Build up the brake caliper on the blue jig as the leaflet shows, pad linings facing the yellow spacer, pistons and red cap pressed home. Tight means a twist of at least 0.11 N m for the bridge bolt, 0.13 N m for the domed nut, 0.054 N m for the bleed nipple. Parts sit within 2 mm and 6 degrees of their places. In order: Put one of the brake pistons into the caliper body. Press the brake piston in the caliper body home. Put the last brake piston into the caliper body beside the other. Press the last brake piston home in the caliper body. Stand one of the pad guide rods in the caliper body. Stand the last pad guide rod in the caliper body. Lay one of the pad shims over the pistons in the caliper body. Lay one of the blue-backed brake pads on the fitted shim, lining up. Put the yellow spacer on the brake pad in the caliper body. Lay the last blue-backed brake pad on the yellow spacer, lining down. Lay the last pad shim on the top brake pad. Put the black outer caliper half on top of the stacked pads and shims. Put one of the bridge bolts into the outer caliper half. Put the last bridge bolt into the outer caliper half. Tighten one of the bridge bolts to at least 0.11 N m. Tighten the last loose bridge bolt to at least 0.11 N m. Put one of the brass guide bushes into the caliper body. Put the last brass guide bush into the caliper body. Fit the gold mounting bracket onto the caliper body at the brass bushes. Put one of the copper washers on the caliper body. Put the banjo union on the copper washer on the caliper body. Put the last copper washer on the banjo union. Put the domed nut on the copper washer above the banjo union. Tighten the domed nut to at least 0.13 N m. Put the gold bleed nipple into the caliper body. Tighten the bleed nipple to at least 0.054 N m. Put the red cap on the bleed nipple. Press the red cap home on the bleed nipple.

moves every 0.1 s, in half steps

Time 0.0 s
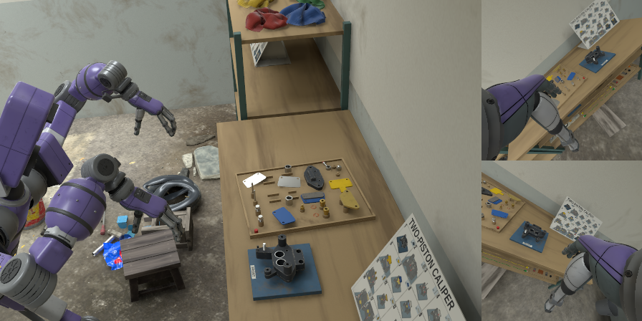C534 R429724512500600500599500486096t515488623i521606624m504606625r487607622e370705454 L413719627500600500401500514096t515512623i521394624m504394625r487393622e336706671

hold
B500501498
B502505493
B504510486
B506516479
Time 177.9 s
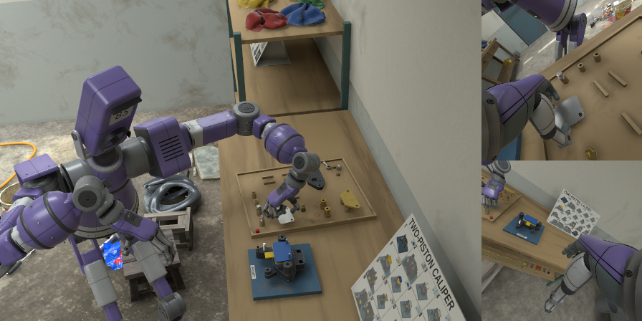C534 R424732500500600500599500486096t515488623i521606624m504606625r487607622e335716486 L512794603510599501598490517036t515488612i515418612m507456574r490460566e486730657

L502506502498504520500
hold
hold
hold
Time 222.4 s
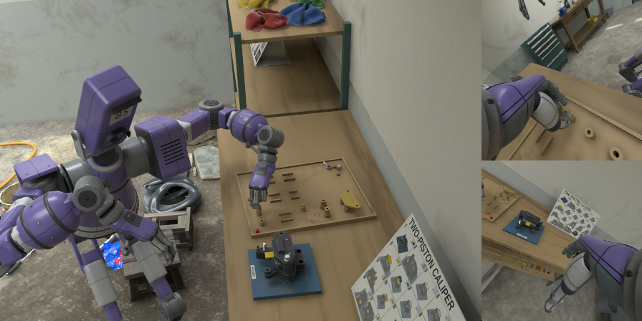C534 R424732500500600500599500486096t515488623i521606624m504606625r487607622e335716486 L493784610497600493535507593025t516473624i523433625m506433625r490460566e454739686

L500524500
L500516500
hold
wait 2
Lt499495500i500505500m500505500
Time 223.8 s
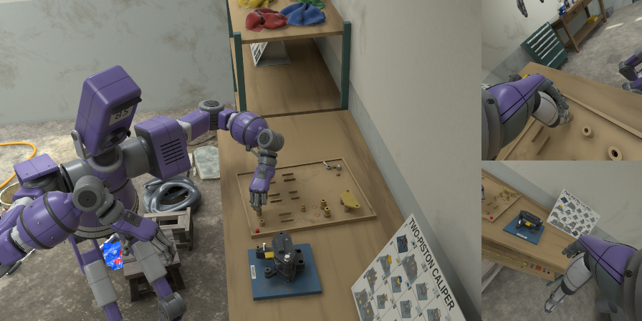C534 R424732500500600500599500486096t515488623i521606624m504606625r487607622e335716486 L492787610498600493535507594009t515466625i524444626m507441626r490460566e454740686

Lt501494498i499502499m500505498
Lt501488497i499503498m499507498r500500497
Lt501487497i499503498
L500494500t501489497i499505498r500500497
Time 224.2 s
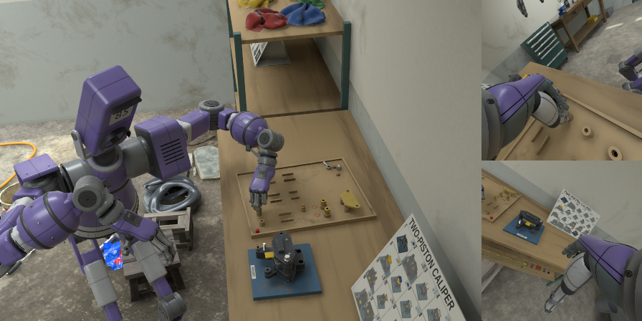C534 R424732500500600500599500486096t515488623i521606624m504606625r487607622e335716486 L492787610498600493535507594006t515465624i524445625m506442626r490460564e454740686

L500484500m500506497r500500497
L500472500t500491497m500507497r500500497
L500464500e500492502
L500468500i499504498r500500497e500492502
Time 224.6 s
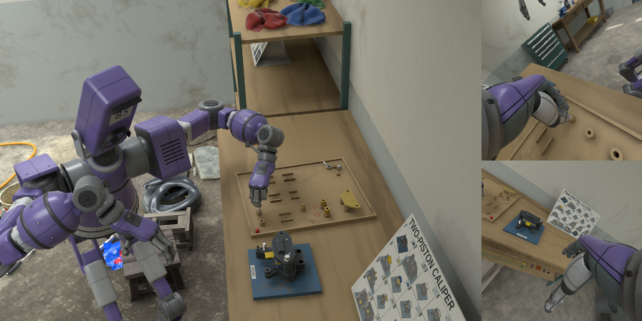C534 R424732500500600500599500486096t515488623i521606624m504606625r487607622e335716486 L492782610498600493535507594006t515465624i524446625m506442626r490460561e454739686

L500480500e500492502
L500490500
Lr500499498
L502498500
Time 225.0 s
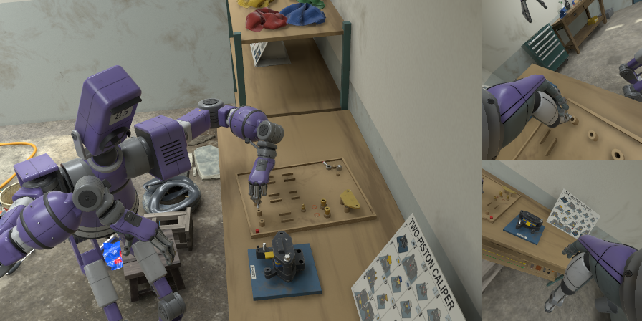C534 R424732500500600500599500486096t515488623i521606624m504606625r487607622e335716486 L492779610498600493535507594006t515465624i524446625m506442626r490459558e454738686

hold
Li499503499m500507497r500499499
hold
hold
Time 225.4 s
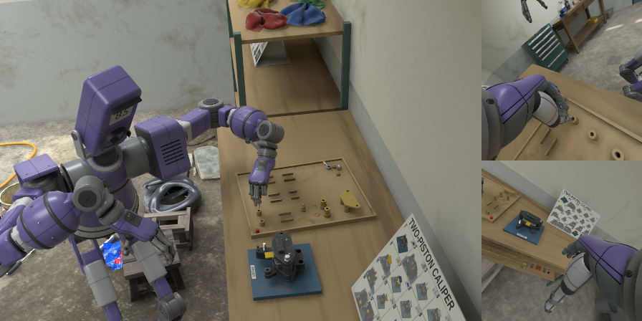C534 R424732500500600500599500486096t515488623i521606624m504606625r487607622e335716486 L493779610498600493535507594006t515465624i524446625m506442626r490458557e454738686

L500480498500496500500t499490497r500499499
L501460494500492500500
L504454483500480500500
L507462473500466500500
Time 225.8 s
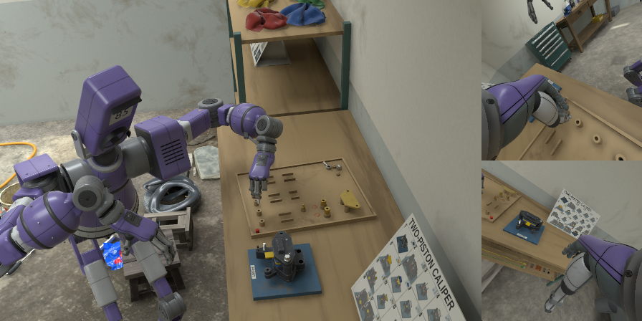C534 R424732500500600500599500486096t515488623i521606624m504606625r487607622e335716486 L493772608498600493528507596006t515465624i524445625m506442626r490457556e455738686

L512472460500448500500
L515480452500436500500e496482504
Re500498500 L516482446500430500500t499489497m500508496e506486499
L516484444500428500500t500488496i499504499e517492492
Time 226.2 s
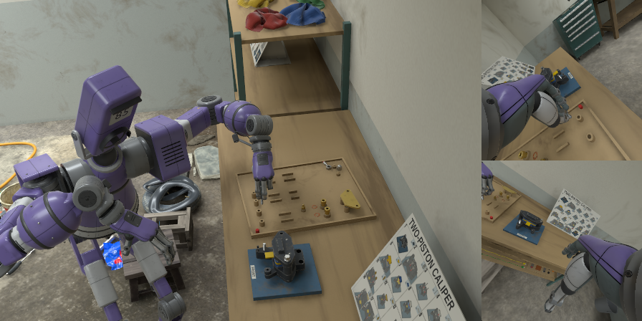C534 R424732500500600500599500486096t515488623i521606624m504606625r487607622e335716486 L496768599501600494487506599006t515465624i523446625m506442626r490457556e455735687

L517482442500428500500t500486495i499505498m499509495e532490484
L518482444500428500500
Re500498500 L516482444500428500500e564488458
Re500498498 L516482444498428498500e578492441
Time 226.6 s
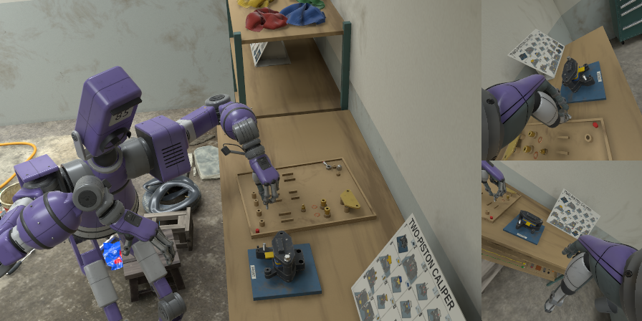C534 R424732500500600500599500486096t515488623i521606624m504606625r487607622e335716486 L500764588503600496441506580005t515464624i524446625m506442625r490457556e465732681

L518480444498426498500
L518480444498426498500
L518482444500426500500
L517482442500426500500
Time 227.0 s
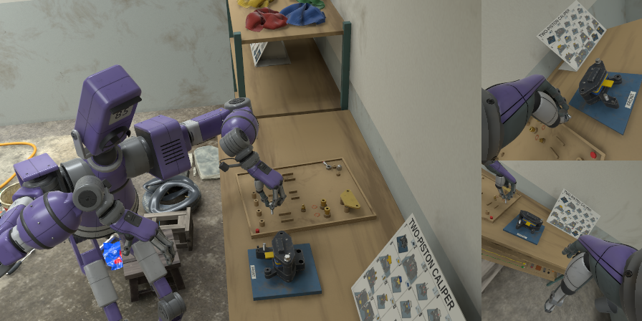C534 R424732500500600500599500486096t515488623i521606624m504606625r487607622e335716486 L503760576506600497409507540005t515464624i524446625m506442625r490457556e483727662

L517482442500428500500
L516484444500428500500
L516484446502430500500e535452369
L516484446502432500500e520442377
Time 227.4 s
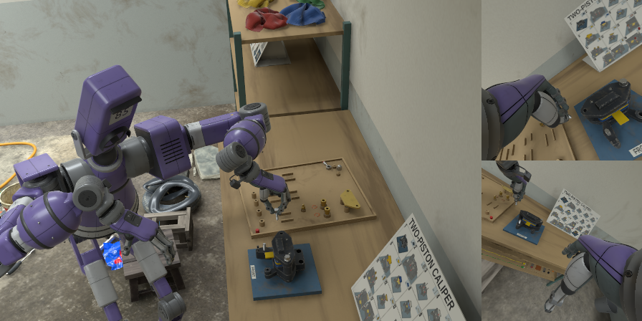C534 R424732500500600500599500486096t515488623i521606624m504606625r487607622e335716486 L507757565506600500401506491005t515464624i524446625m506442625r490457556e495719635

L515492454500440498500e507444403
L512506464500452498500e499456424
L508524479500470500500e496472452
L505532489500486500500t499487496i499504499m500510496e497486476
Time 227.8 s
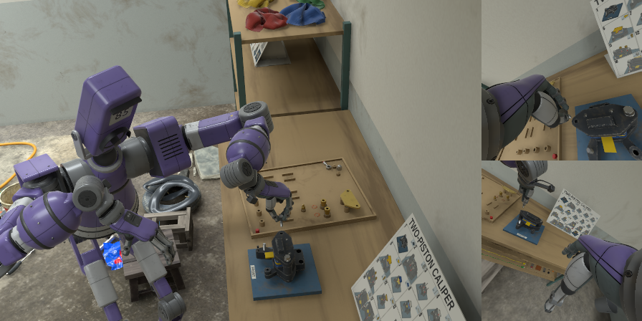C534 R424732500500600500599500486096t515488623i521606624m504606625r487607622e335716486 L509757557506600503410507457005t515464624i524446625m506442625r490457556e495709619

L502526496e499494494
L500514500e498492498
L500504500e498492500
Le498492502
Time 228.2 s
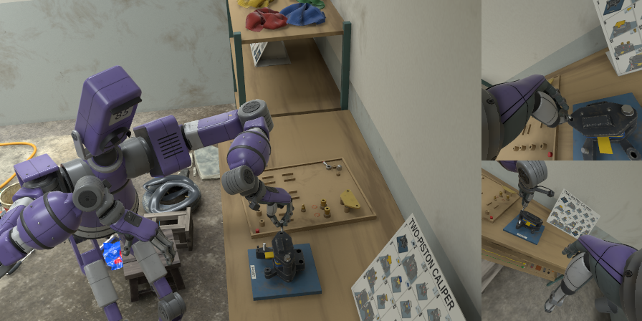C534 R424732500500600500599500486096t515488623i521606624m504606625r487607622e335716486 L509761557507600503411507456006t514465624i524446625m506442626r490457556e495708618

L500500500
Le496486496
hold
hold
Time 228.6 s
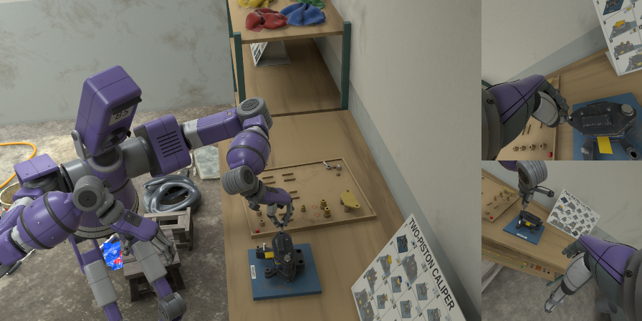C534 R424732500500600500599500486096t515488623i521606624m504606625r487607622e335716486 L509761557507600503411507456006t514465624i524446625m506442626r490457556e494706618

hold
L500502500
L498502500498498502500e498494500
L498502498e498492500
L498502498e496486498
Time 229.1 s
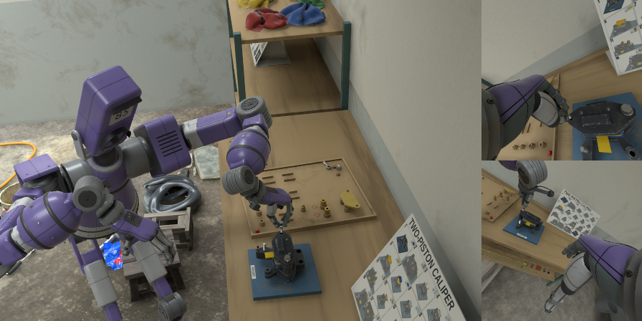C534 R424732500500600500599500486096t515488623i521606624m504606625r487607622e335716486 L509762557506600503411506455006t514465624i524446625m506442626r490457556e494705618

Le496486498
L498502500498500500500
L498504500e496488502
L500506500e496488498
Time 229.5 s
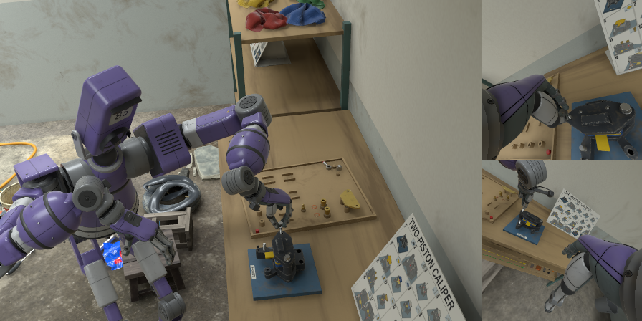C534 R424732500500600500599500486096t515488623i521606624m504606625r487607622e335716486 L509762557505600502411505455006t514465624i524446625m506442626r490457556e493703618

L500506500e495488495
L500508500e498494498
Le498494496
Lt499486495i499503499m500511494
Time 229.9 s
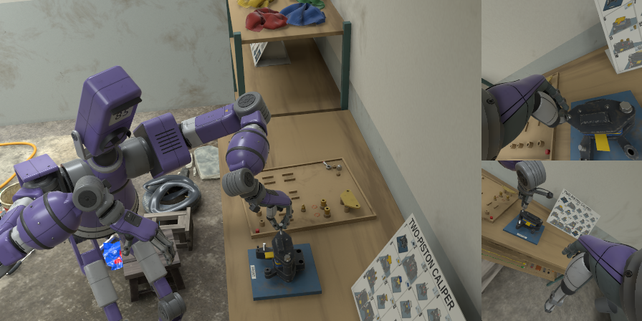C534 R424732500500600500599500486096t515488623i521606624m504606625r487607622e335716486 L509764557505600502411506455006t514465624i524446625m506442626r490457556e493701617

hold
hold
L502508500
L502514500
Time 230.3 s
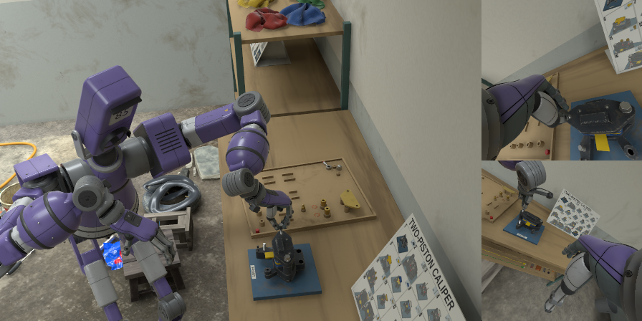C534 R424732500500600500599500486096t515488623i521606624m504606625r487607622e335716486 L509764556505600502411506455006t514465624i523446625m507442625r490457556e493701617

L502516500
L500514500
hold
hold
